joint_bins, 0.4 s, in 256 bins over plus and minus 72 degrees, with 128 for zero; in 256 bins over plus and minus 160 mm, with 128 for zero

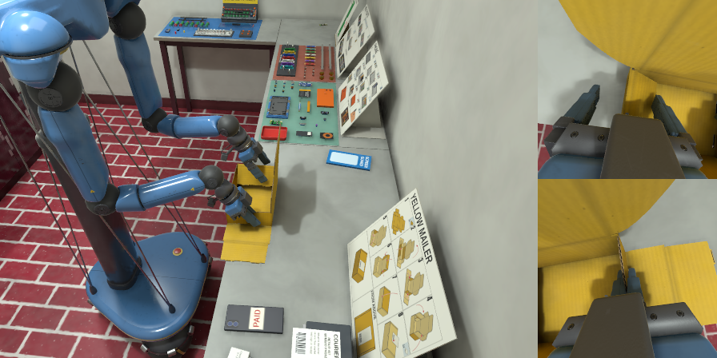R joints -19 -5 105 -12 -66 20, 516 -109 824, 58 1 -81, 1 -100 0, 6. L joints -17 -3 110 -9 -75 17, 518 118 855, 54 0 -84, 0 -100 0, 94. Torso joints 686. Base. Camera 656 -957 1773, -8 74 -66, 99 11 0

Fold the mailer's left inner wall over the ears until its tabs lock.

128 128 128 128 128 128 0 125 127 122 120 137 131 146 128 128 128 128
